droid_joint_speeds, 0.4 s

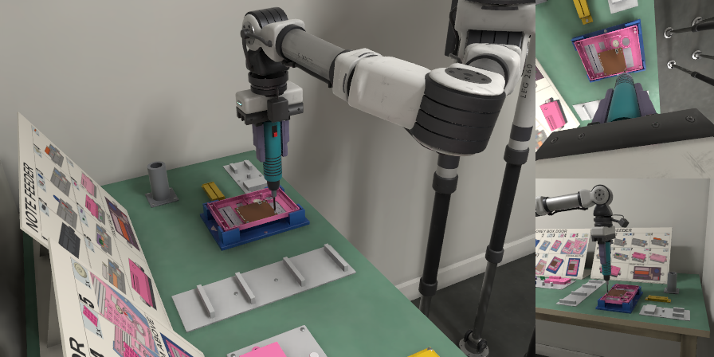R joints -37 94 80 124 81 96 9, 597 -170 173, 0 0 -100, -99 11 0, 35. Torso joints 643. Base. Camera 1020 557 581, -43 -76 -48, -86 51 -5

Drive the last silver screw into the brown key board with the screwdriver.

[0.00, -0.01, 0.02, 0.01, 0.02, -0.01, 0.00, 0.77, 0.000, 0.000, 0.000, 0.000]
